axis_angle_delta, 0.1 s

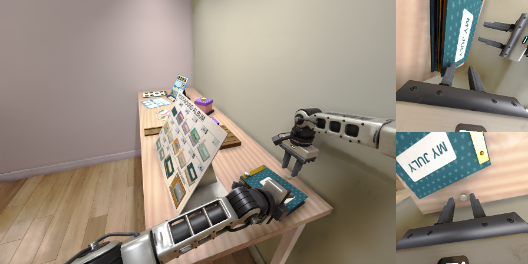R 563 -394 852, 0 0 -100, 97 22 0, 36. L 432 -300 857, 35 -82 -46, 18 -42 89, 30. Base. Camera 130 -8 1277, 87 -8 -49, -9 -100 0

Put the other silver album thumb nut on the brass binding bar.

right position: 0.2 -0.3 -0.6; rotation: -0.27 0.40 -0.87 0.1
left position: 0.1 0.1 -0.4; rotation: 0.93 0.33 0.18 0.6; gripper: 3.0
base: 0.0 0.0 0.0
